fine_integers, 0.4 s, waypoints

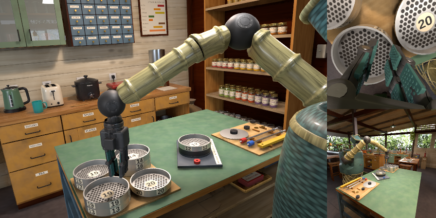R 584 351 116, 1 1 -100, -71 -71 -2, 24. Camera -139 583 529, 83 -49 -27, -52 -85 -6
58382,35091,11560,-28886,11985,-131,2423

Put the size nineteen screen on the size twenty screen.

52771,34984,10215,-28996,12028,113,2423
